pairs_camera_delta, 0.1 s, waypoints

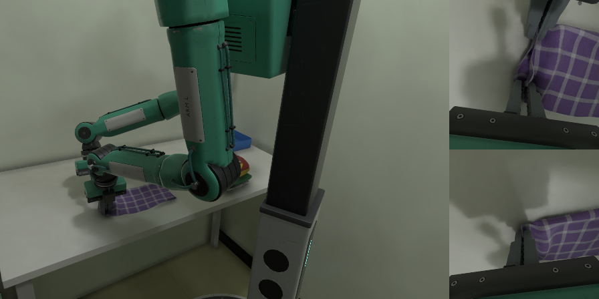R -422 150 1054, 11 99 10, 82 -15 55, 2. L -374 189 989, -22 78 59, 83 -17 53, 10. Base. Camera 603, 9 -92 -38

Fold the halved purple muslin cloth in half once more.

R: position x=+2 y=-5 z=-1 rotation rx=+0.6 ry=+0.0 rz=+0.0 grip=-2 | L: position x=+3 y=-4 z=-1 rotation rx=+0.1 ry=+0.3 rz=+0.1 grip=-4 | base forward=+0 left=+0 turn_left=+0.0
